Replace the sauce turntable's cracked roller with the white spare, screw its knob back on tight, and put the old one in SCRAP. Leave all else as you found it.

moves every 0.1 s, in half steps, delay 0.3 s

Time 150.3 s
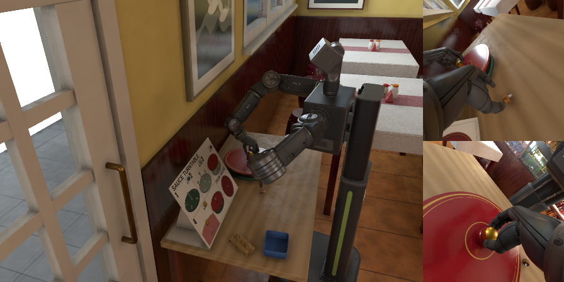C528 R544724633500600500599500485024t513521604i520557605m505557606r492534550l482533545e572637663 L552731576500600500472500404024t512486605i513435605m505463562r492466556l482467550e544653489

R502498500498578500500e544526577
R502498500498568500500t505530488r500501499l500501499e542530569
R502496500498548500500e533528551
hold
R500498498500512502500t510530488i497486495r500501499 L502500500
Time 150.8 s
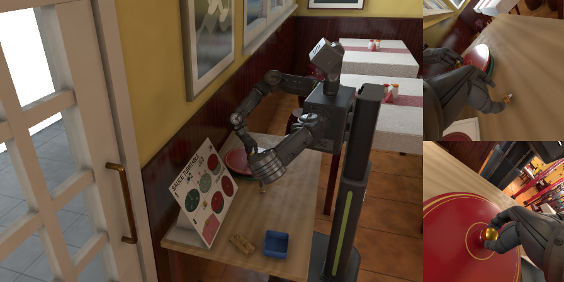C528 R544724633500600500572500431023t510521604i521556605m506557606r491535548l482534544e579642679 L552731576500600500472500404024t512486605i513435605m505463562r492466556l482467550e544652489

R500498498500504502500
Rt512530488m498482492
hold
R500498500500504500500
R500498500500520500500
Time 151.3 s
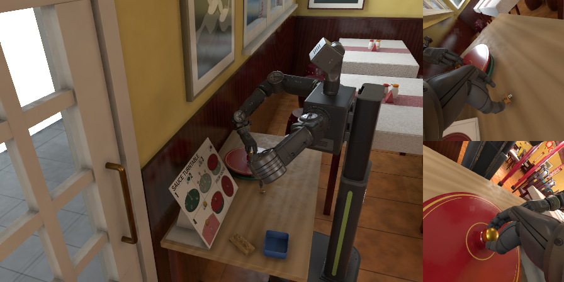C528 R544724634500600500556500417023t508521604i521555605m506558606r491536547l482535543e583645686 L552731576500600500472500404024t512486605i513435605m505463562r492466556l482467550e544652489

R502498500500538500500
R502498500500558502500t512531488i496485495m500483493
R502496500500568502500
R500496500500566500500
R500498500500556500500t514531487
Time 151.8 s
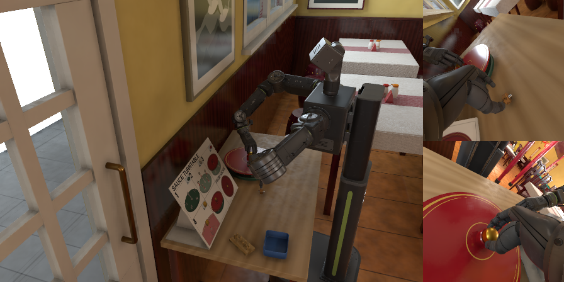C528 R544724634500600500548500412023t509521604i521555605m505557606r491536547l482535543e584645688 L552731576500600500472500404024t512486605i513435605m505463562r492466556l482467550e544652489

R502498500500536500500
R504498501t516531487i497484494m499485493
hold
Rt518532487
hold
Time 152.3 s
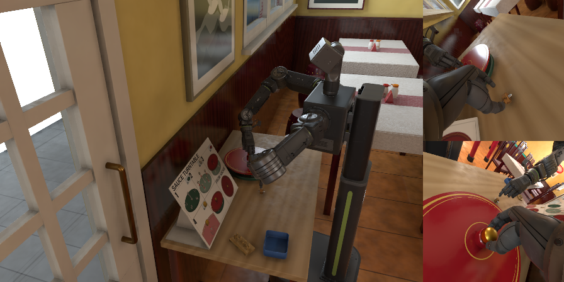C528 R544724633500600500509500400022t507521604i520556605m505556605r491536547l482535543e589641693 L552731576500600500472500404024t512486605i513435605m505463562r492466556l482467550e544652489

Rt517531487m500486494
R505498503500498502500t510515497i498492498m500493498
R505498503500496502500t500499500i500500501m499500500
R505498503500490500500i500501500m499501500
R504498501500486500500t501498500i500501500m500501500
R502498502500484500500t501498500i500502499m500501499
R502498502500484500500t501497499i500503499m500502499
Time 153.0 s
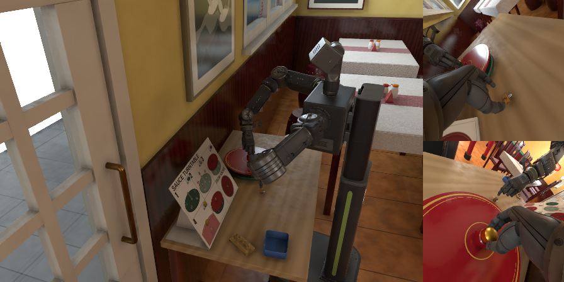C528 R544724633500600500507500400024t506520604i520557606m505557606r491536547l482535543e590640693 L552731576500600500472500404024t512486605i513435605m505463562r492466556l482467550e544652489

R502492502500486500500t503492500i499509499m500509499r500500501l500499501
R504480501t505493500i500509500m501512499r500498505l500498504
R504462501500490502500t505496501i500505500m501507500r500499504l500499503
R507444503500484502500t504494500i500507500m500507500r500497504l501498503
R513428504500462500500t502491500i500509500m500507500r500499504l501499504
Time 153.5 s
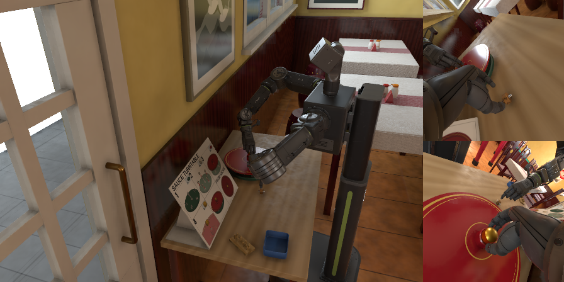C528 R544724633500600500518500402033t507516603i520562605m505561605r491536547l482535543e589642692 L552731576500600500472500404024t512486605i513435605m505463562r492466556l482467550e544652489

R524420506500438500500t501492500i500508500m500506500r500499504
R528422507500424500500
R528430509502422498500
R522444508502436498500l500500501e482472473
R517458505502452498500e486464472
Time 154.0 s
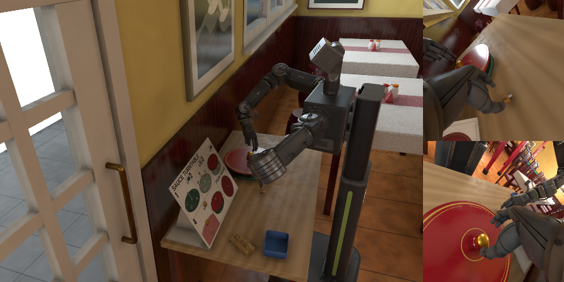C528 R546712634499600500537500407058t512504604i520575605m505575605r492533554l482532549e589636692 L552731576500600500472500404024t512486605i513435605m505463562r492466556l482467550e544652489

R511474504500470498500e489470478
hold
R504494501
hold
hold
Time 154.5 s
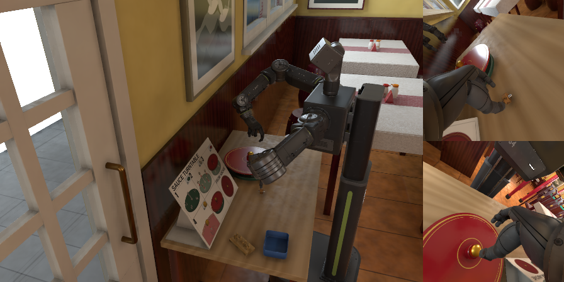C528 R550701635500600500573500432060t512503604i520576605m505575605r492533555l482533550e587629688 L552731576500600500472500404024t512486605i513435605m505463562r492466556l482467550e544653489

L502514500
L502530500
L502546500
L502552502
L502546502
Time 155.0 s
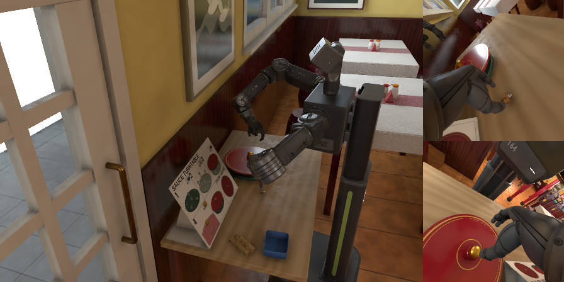C528 R550700635500600500575500433060t512503604i520576605m505575605r492533555l482533550e586628687 L552732576500600500472500404024t512486605i513435605m505463562r492466556l482467550e543653489

L502536502t500497500i499502500
L502520500t500494500i499504500
hold
Lt500495499i500505500
Lt500495499i500505500
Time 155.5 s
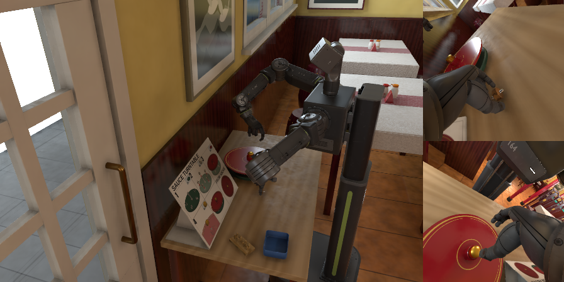C528 R550700635500600500575500433060t512503604i520576605m505575605r492533555l482533550e586628687 L552742576500600500472500404021t512484605i512437605m505463562r492466556l482467550e539656494

Lt500495500i500505500
Lt500497500i500505500
Lt501500500i500502500
Lt500495499i501506499m500500499r500500498l501500499
Lt501494498i502507498m500500497l501500498
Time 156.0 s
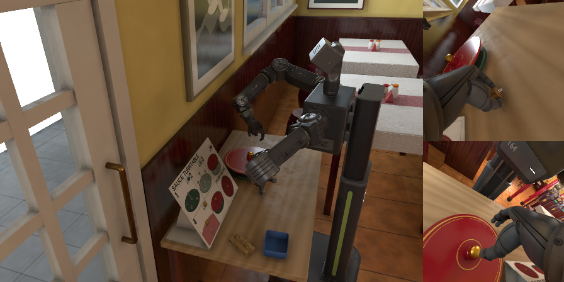C528 R550700635500600500575500433060t512503604i520576605m505575605r492533555l482533550e586628687 L552743576500600500472500404013t512478604i512442605m505463562r492466556l482467550e539656494

Lt500492498i501509498r500500497
Li501508498m500500497l500500498
Lm500500497r500500498l500500498
Lt501492498r500500498
Lm500500497r500500498l500500498
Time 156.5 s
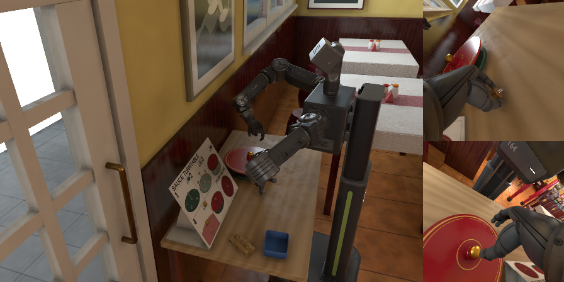C528 R550700635500600500575500433060t512503604i520576605m505575605r492533555l482533550e586628687 L552743576500600500472500404012t513478604i513444605m505463559r492466553l482467548e539656494

hold
Lm500500498r500500498l500499498
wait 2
L503498504
Lr500499499
hold
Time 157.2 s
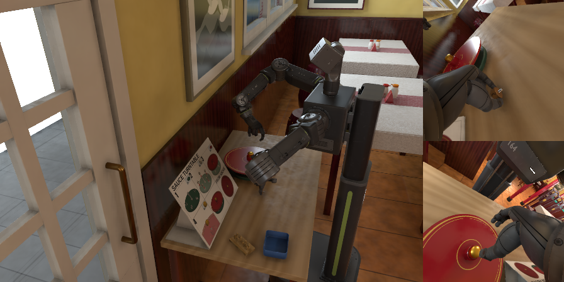C528 R550700635500600500575500433060t512503604i520576605m505575605r492533555l482533550e586628687 L552743576500600500472500404012t513478604i513444605m505463555r492466549l482466544e539656494

hold
L502500502
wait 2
L502484502
L502466500
L502440491500498500500
L504424479500496500500
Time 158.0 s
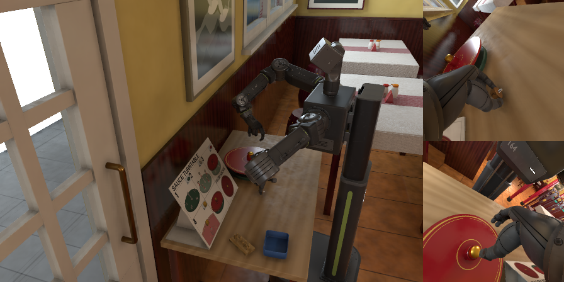C528 R550700635500600500575500433060t512503604i520576605m505575605r492533555l482533550e586628687 L552743577500600500472500404012t513478604i513444605m505463555r492465549l482466544e539656494

L507432442500488500500
L507454403500476500500
L509476372500468500500
L510490355500466500500e691456427
L511496349500466498500e690452450
